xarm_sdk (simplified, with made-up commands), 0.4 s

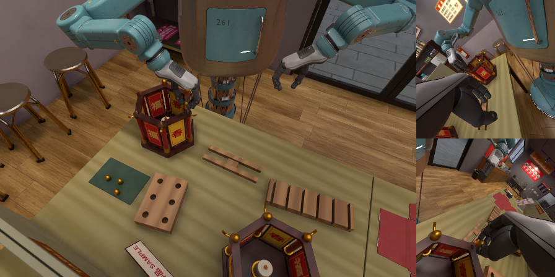R 405 -177 1015, 0 0 -100, 39 92 0, 11, tips 15 34 125, 24 61 126, 7 60 125. L 360 141 1033, 0 0 -100, 2 100 0, 30, tips 15 -25 125, 24 -69 125, 7 -69 125. Base. Camera 907 -156 1500, -60 6 -80, 7 100 3
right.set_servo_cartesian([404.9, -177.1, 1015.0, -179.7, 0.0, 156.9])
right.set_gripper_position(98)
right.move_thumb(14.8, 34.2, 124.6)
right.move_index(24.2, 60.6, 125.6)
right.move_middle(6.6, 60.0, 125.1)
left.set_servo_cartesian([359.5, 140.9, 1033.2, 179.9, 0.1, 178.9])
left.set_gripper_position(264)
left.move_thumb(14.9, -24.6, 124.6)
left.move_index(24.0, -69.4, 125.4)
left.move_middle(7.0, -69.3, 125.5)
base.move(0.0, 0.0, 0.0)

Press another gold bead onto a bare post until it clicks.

right.set_servo_cartesian([401.5, -175.3, 1015.6, -179.9, -0.5, 157.5])
right.set_gripper_position(0)
right.move_thumb(15.6, 40.4, 122.8)
right.move_index(23.0, 57.1, 124.6)
right.move_middle(6.3, 57.4, 124.0)
left.set_servo_cartesian([359.8, 140.7, 1033.3, 179.9, 0.1, 178.9])
left.set_gripper_position(267)
left.move_thumb(15.1, -24.5, 124.6)
left.move_index(23.9, -70.1, 125.3)
left.move_middle(6.9, -70.0, 125.5)
